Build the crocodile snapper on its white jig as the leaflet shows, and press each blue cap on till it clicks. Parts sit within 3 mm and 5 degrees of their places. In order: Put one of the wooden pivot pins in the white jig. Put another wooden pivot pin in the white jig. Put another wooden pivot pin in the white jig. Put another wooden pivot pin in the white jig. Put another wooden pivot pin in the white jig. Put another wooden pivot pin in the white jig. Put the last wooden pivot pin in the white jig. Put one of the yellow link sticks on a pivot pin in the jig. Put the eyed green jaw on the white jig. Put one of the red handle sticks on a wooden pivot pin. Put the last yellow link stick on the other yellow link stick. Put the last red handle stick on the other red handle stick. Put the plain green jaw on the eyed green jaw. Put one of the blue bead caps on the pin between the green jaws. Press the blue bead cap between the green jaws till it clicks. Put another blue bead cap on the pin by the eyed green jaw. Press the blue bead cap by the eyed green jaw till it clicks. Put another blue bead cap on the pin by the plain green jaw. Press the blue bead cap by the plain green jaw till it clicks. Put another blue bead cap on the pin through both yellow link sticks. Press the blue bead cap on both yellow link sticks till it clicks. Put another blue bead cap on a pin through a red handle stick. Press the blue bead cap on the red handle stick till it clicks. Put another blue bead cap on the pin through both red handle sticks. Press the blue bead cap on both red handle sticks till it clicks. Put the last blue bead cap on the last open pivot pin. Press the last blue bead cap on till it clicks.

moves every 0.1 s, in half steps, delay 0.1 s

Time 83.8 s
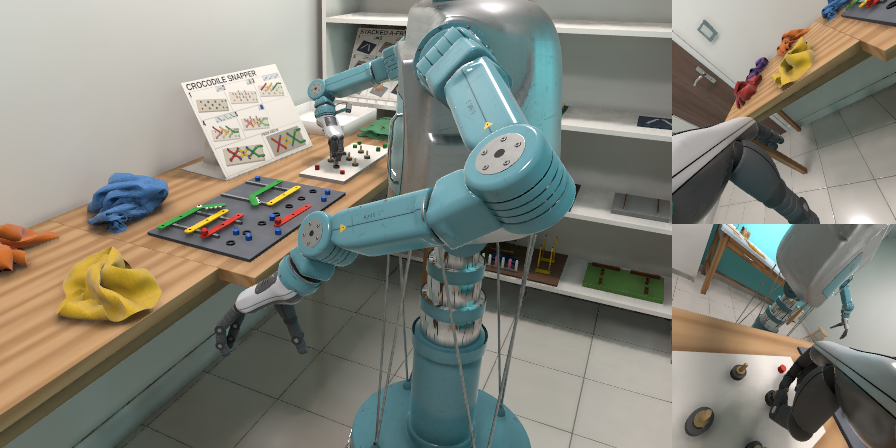C524 R499636662502599490523490403000t518536606i519552608m506544566e545563661 L473637435500600500600500494096t515512623i521394624m504394625e551554397

R498512499
R500512500
R500510500
R500506500
hold
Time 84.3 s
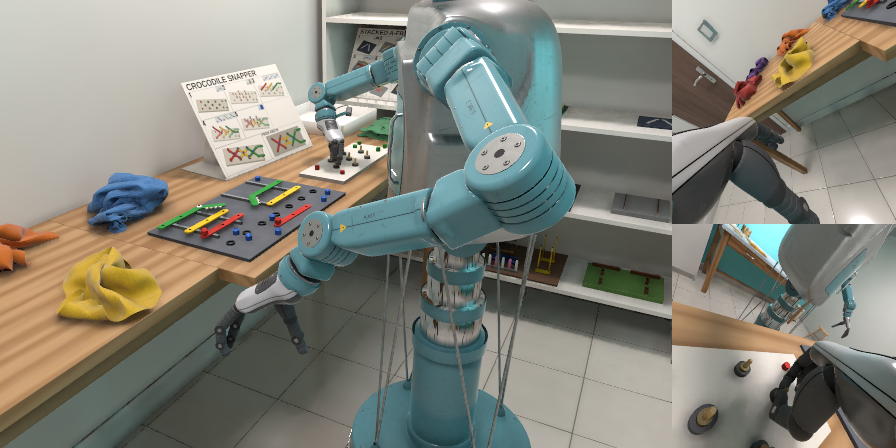C524 R499639662502599490523490403000t518536606i519552608m506544566e544564660 L473637435500600500600500494096t515512623i521394624m504394625e551554397

hold
Rt500502499i500499499
Rt500500501i500499500
Rt500499500i500501500
Rt500498500i500502500
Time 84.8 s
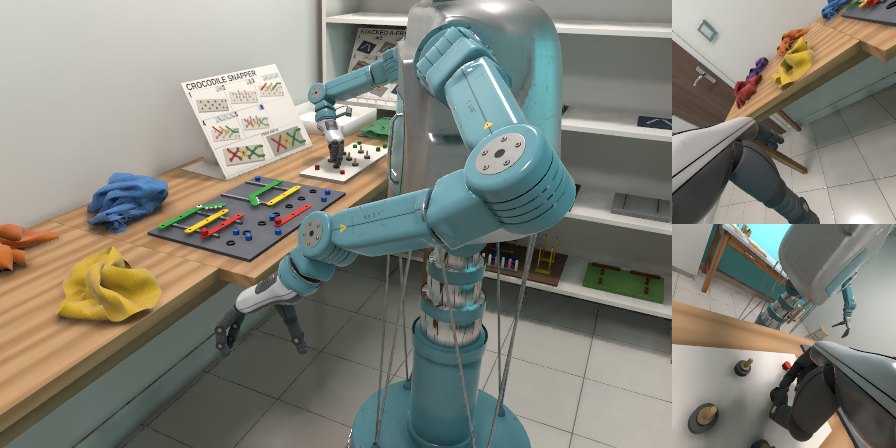C524 R499639662502599490523490403000t518536606i519552608m506544566e544564660 L473637435500600500600500494096t515512623i521394624m504394625e551554397

Rt500497500i500503500
Rt500497500i499503500
Rt500491502i499510500m500500502
Ri499508500m500501504
Rt499495500
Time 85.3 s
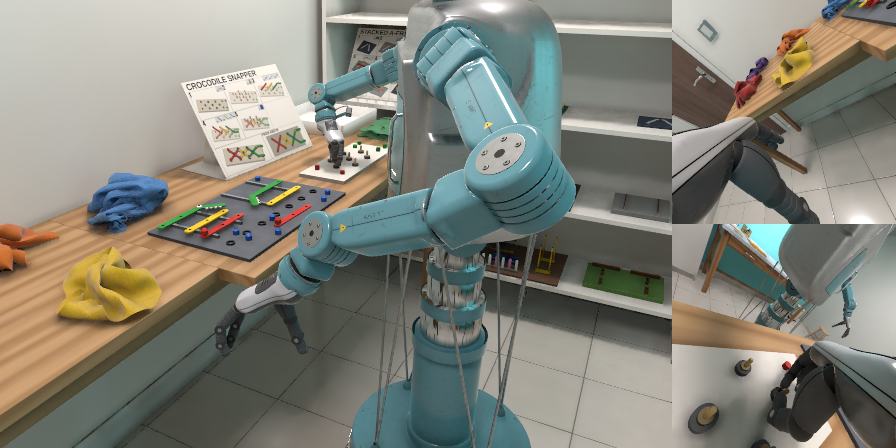C524 R499639662502599490523490403008t518528607i518560608m506544567e544564660 L473637435500600500600500494096t515512623i521394624m504394625e551554397

Rt500502499m500500505
R500492500t500504499m500500502
R500478500t500504499m500500502
R500460500m500500502
R500442500t500501500
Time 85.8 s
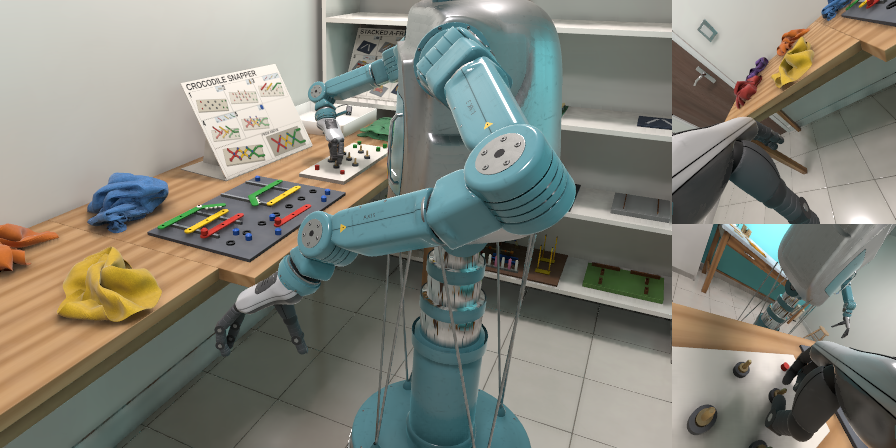C524 R499636662502600490523490403009t517530606i518563608m506544572e545561661 L473637435500600500600500494096t515512623i521394624m504394625e551554397

R500424500
R500410500
R500408500
R500416500
R501440498
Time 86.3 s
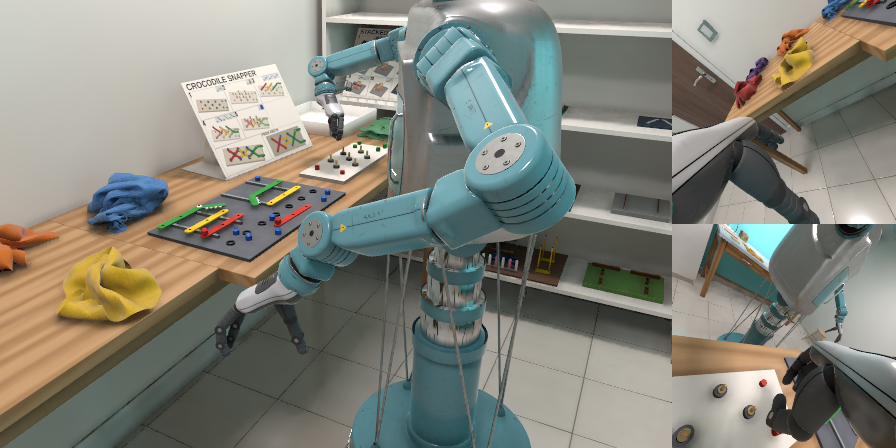C524 R499617662502600491523491403008t517530607i518564608m506544574e549549665 L473637435500600500600500494096t515512623i521394624m504394625e551554397

R500470500
hold
hold
hold
hold
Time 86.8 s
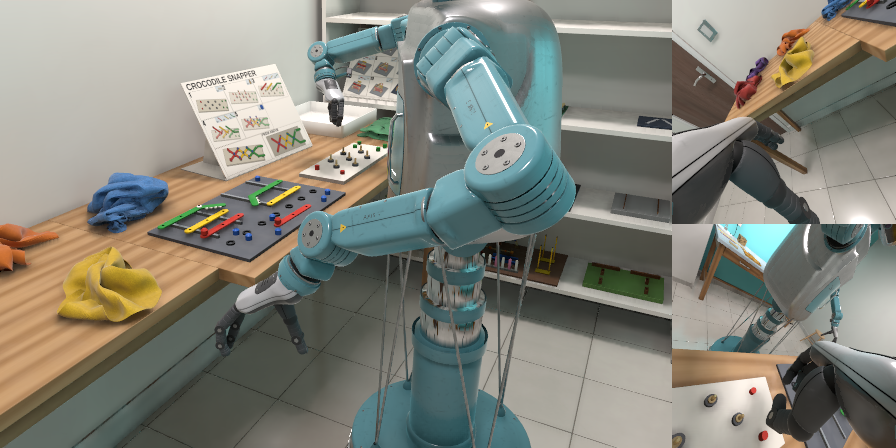C524 R499609662502599490523490403008t517530607i518564608m506544574e550543666 L473637435500600500600500494096t515512623i521394624m504394625e551554397

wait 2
Re503512500
Re507520498
Re508528496
Re507532495
Re508536493
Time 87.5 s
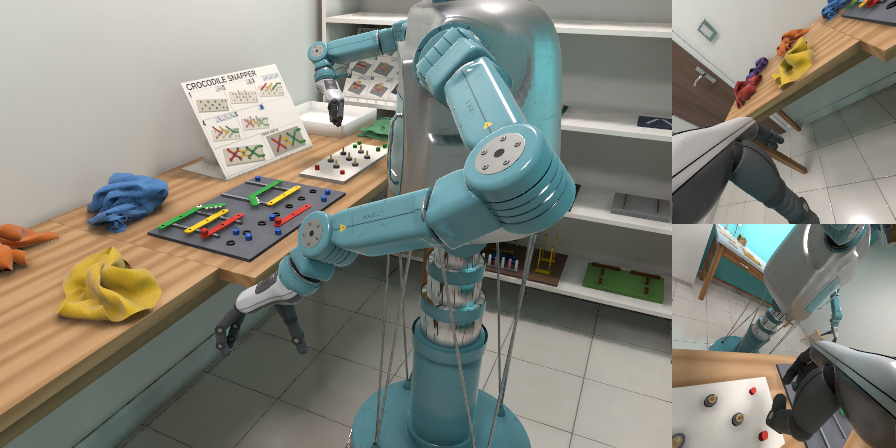C524 R499609662502600490523490403008t517530607i518564608m506544574e551546665 L473637435500600500600500494096t515512623i521394624m504394625e551554397

hold
hold
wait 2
Ri500501500
Rt501496506i499506507m500500506
Rt500483515i499519515m499505525
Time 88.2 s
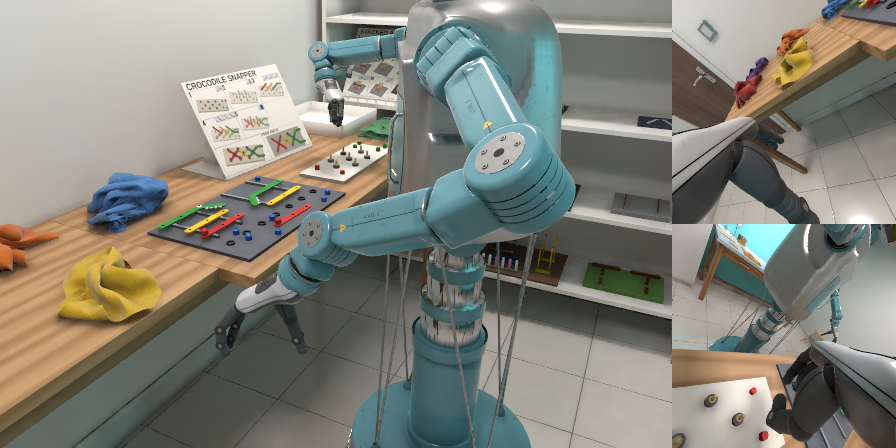C524 R499609662502599490523490403009t517530607i518564609m506544574e552551665 L473637435500600500600500494096t515512623i521394624m504394625e551554397

Rt501469517i501532515m498529545
Rt500465510i505530508m499552542
Rt499475501i506520500m501550523
Rt497488498i505509499m503535505
Rm502517500
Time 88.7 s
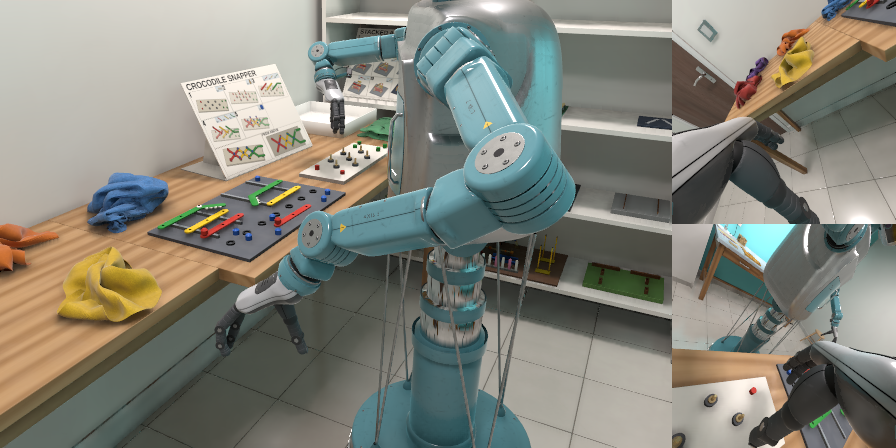C524 R499609662502600490523490403094t517490624i522603625m505595626e552551665 L473637435500600500600500494096t515512623i521394624m504394625e551554397

hold
hold
R493500484500512500500t500504501i500493501m500495500
R482502468500526500500t500510501i500488501m500489500
R477504458500534500500t500515501i500487500m500488500
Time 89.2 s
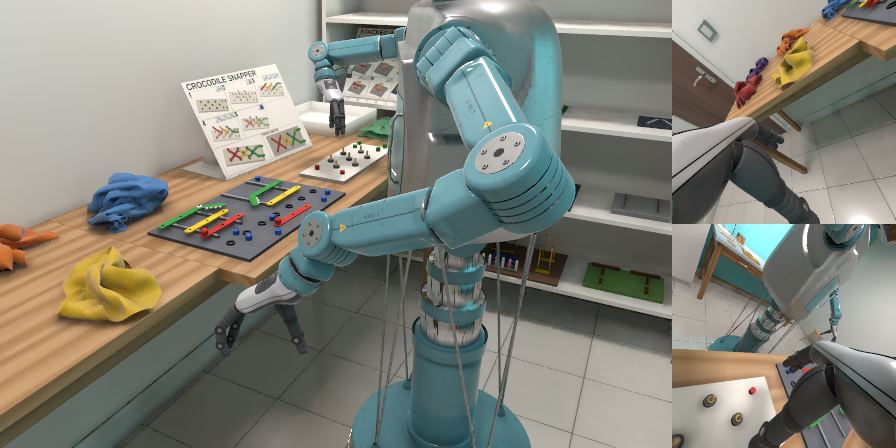C524 R498609660502600490518490402096t515491624i523601625m507603625e553550665 L473637435500600500600500494096t515512623i521394624m504394625e551554397

R476504457502536501500t500512500i501489500m500488500
R477504458502538501500t500511500i501488500m500488500
R479506460500540500500t500512500i500488500m500488500
R480508461500540500500t500513500i500488500m500488500
R481508464500538500500t500511500i500488500m500488500
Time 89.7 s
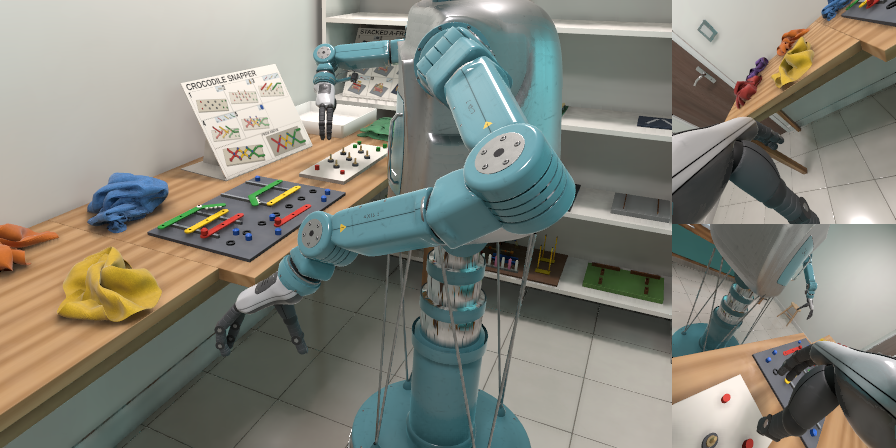C524 R492610650499600491487491401059t515509625i524582625m507585625e560555663 L473637435500600500600500494096t515512623i521394624m504394625e551554397

R481508464500538500500t500509500i500489500m500488500
R481508464500538500500t500509500i500495500m500495500
R482508465500538500500t500503500i500497500m500495500
R482508465500540500500t500504500e526514490
R481508466502540501500t500502499i500497499m500498499e523510490
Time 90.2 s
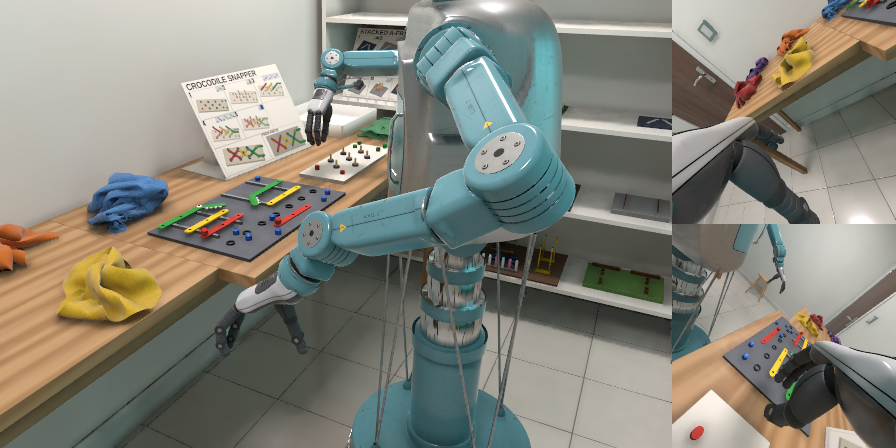C524 R487613639497600493451492413031t515523625i524569625m506570625e568563660 L473637435500600500600500494096t515512623i521394624m504394625e551554397

R482510468502538501500t500505499i499497499m500497499e519508492
R482510468500538500500t500501500i499500500m500499500
R484510466500538500500i500501501
R482510465500538500500
R484510466500540500500
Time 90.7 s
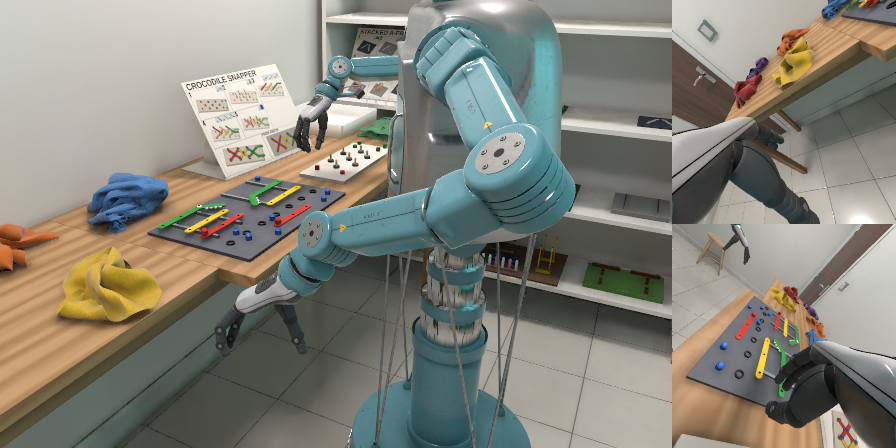C524 R482615632495600496426493433026t515526624i523567625m506568625e571564659 L473637435500600500600500494096t515512623i521394624m504394625e551554397

R482510468500540500500
R481510466500538500500
R481508466500538500500
R481508466500540500500
R481510466498540499500
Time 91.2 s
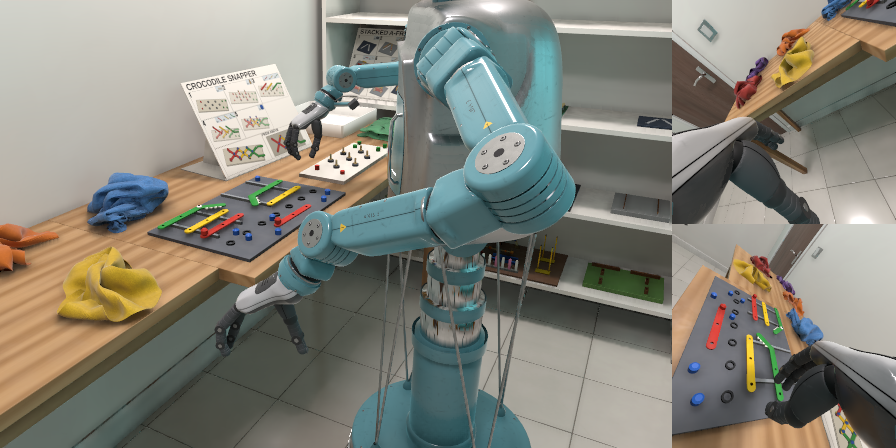C524 R477618622495600498406494466027t515526624i524567626m506568625e569569657 L473637435500600500600500494096t515512623i521394624m504394625e551554397

R481510466500538500500
R479510465500538500500
R481510464500540500500
R479512462500540500500
R479514462500538500500
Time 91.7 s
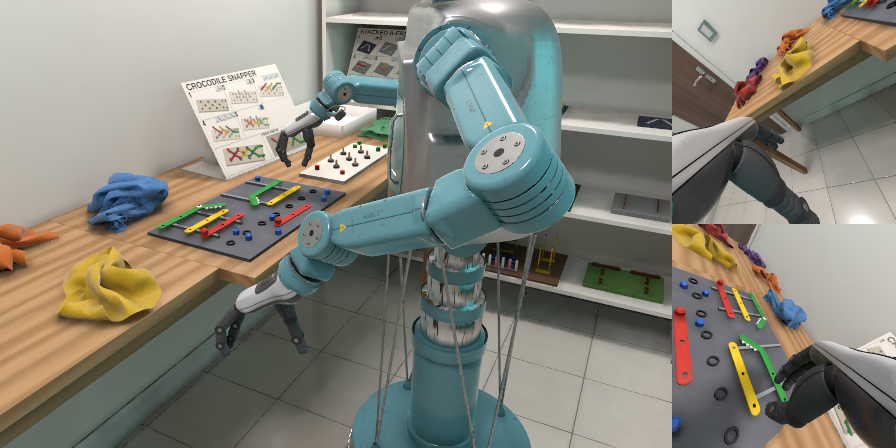C524 R472621613495600500400495501027t515526624i524567626m506568625e561587647 L473637435500600500600500494096t515512623i521394624m504394625e551554397

R477514461500538500500
R477516461501538498500
R476520457500538497500
R476522457498536499500
R481524464500528500500
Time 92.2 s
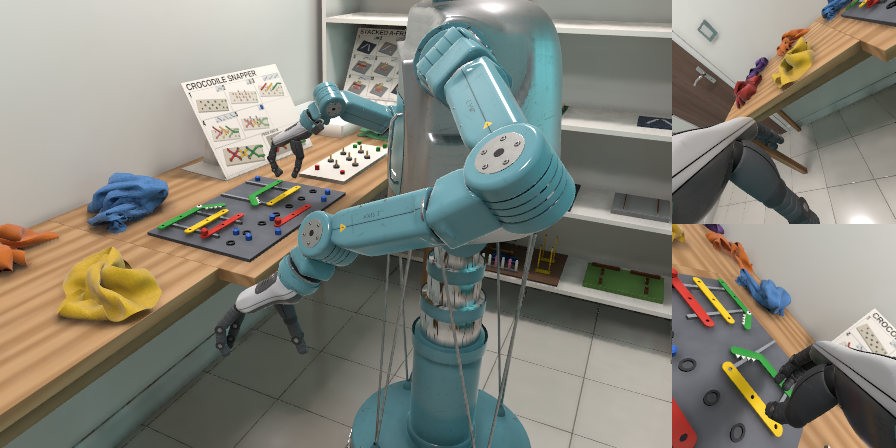C524 R466625602496600501406496535027t515526624i524567626m506568625e549602628 L473637435500600500600500494096t515512623i521394624m504394625e551554397

R489524476502518501500
R494516488
R498506496500502500500
hold
hold
